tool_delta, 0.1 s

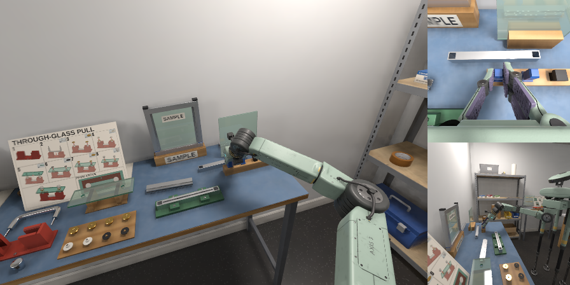R 30 545 725, -17 78 61, 96 0 27, 16. Base. Camera 616, -4 52 85, 100 8 0

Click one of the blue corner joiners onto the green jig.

R503500496500500500484
